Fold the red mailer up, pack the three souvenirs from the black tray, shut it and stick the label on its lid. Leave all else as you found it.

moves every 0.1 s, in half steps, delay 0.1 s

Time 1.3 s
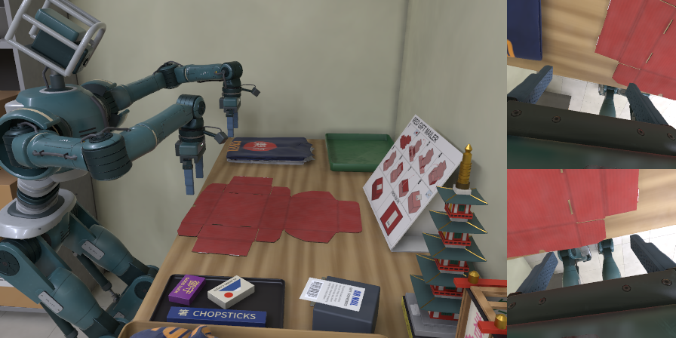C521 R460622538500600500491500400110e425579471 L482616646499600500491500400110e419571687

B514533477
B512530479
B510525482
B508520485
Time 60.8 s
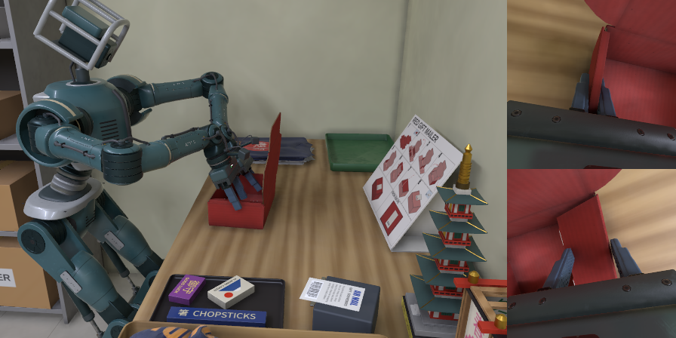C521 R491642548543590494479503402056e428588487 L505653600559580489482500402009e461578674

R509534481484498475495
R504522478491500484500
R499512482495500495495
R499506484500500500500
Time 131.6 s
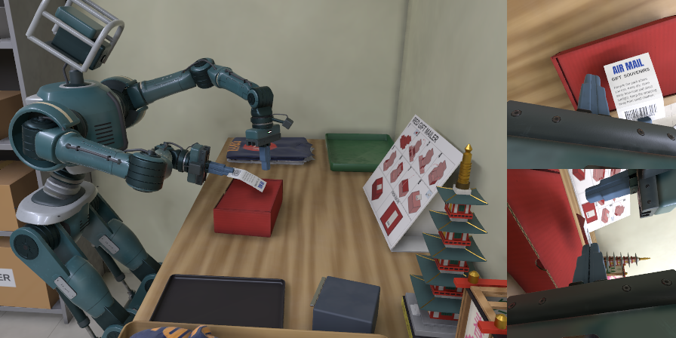C521 R484623563597517481517402497000e437598500 L509625574508599491435498424000e459561638

hold
hold
R502512500 L496504475
R504524499 L495508450
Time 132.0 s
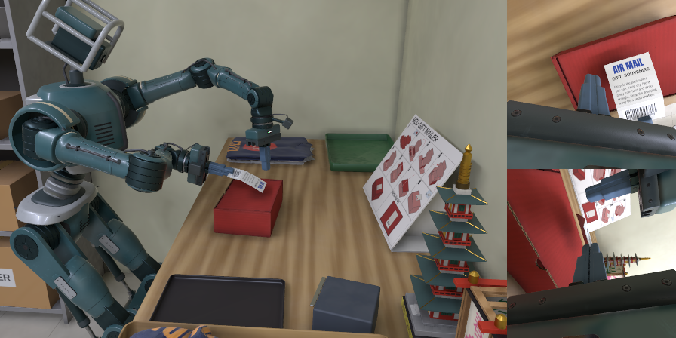C521 R484623563597517481517402497000e437598500 L509625574508599491435498424000e459561638

R507530497 L493510438
R506528499 L492510442e496506442
R504528501 L493514450e497510449
R502528500500498500500 L495516460e499516461
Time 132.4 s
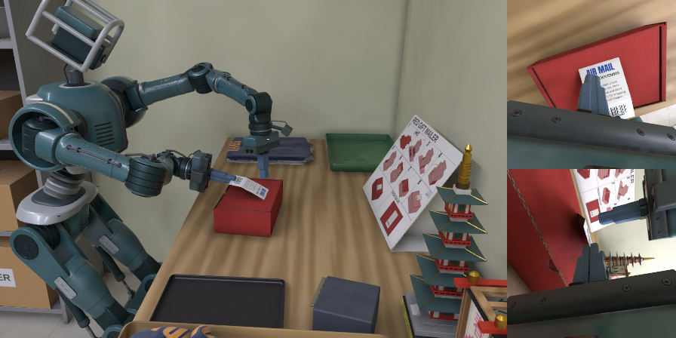C521 R486629563597517481517402497000e436601500 L507628562507599491435498424000e459563627

R502528498 L498526477e500518478
R500526498 L499532492
R500518500 L500536500500500500500
R500508502 L500534502
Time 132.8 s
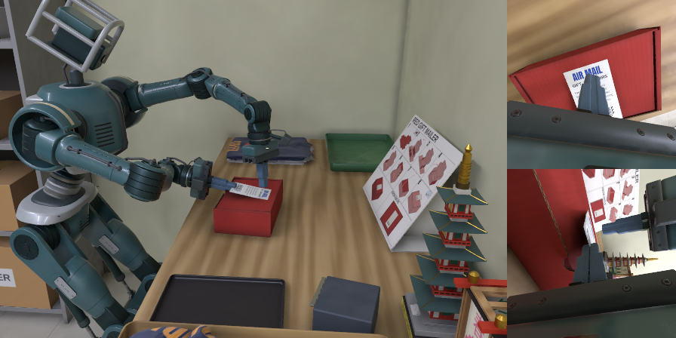C521 R486635563597517482517402497000e436604500 L507633557508599491435498424000e458567622

R500502500 L500534500
L500530500
L500518500
L500512500
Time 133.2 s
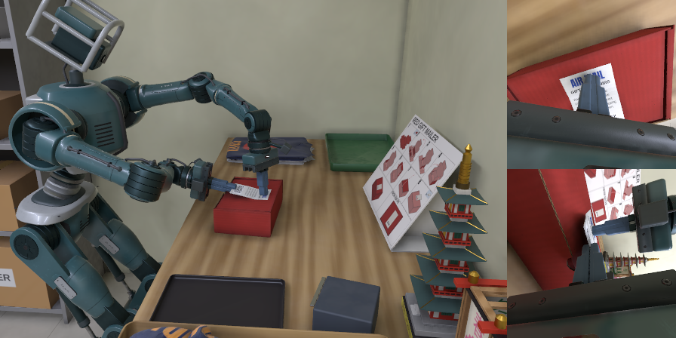C521 R486635563597517482517401497000e435605500 L507639557508599491435498424000e459570622

hold
hold
R502494500500500500514
R502488500500500500528
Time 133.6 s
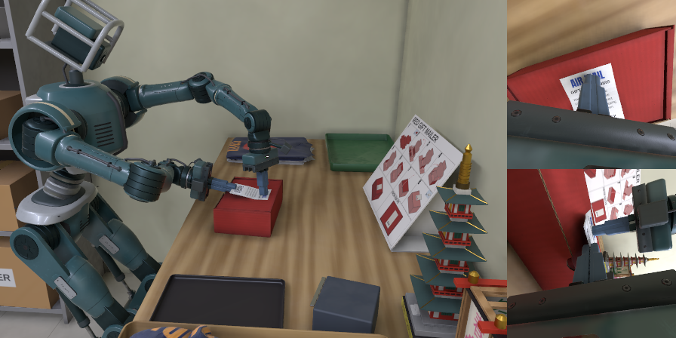C521 R486635563597517482517402497001e435605500 L507639557508599491435498424000e459570622

R502484500
R498484502500500500516
R477484504
R454486506502500502500e503496507
